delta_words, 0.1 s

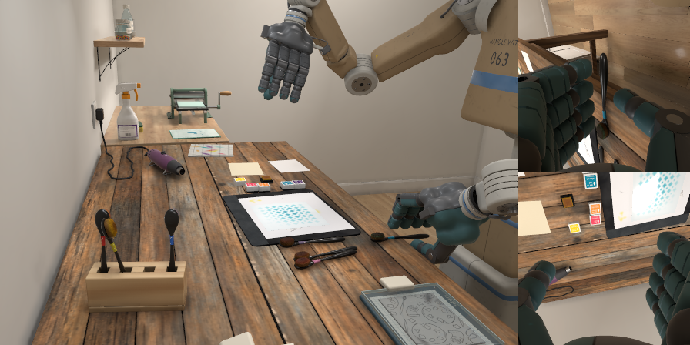R 46 154 1209, -27 94 -21, 14 -18 -97, 128, tips 0 -78 180, 43 76 183, 14 76 183, -14 76 183, -43 76 183. L 351 408 876, -23 65 72, 14 76 -64, 26, tips 0 27 180, 43 -24 184, 14 -24 184, -14 -24 184, -43 -24 184. Camera 433, 1 30 95, 100 -3 0

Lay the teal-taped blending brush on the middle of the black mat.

R right 0 open 1t500500500i500499500m500499500r500499500l500501500 L left 2 down 8 away 6 tipaway 0 close 9t500491497i500505499m500505499r500505499l500505499
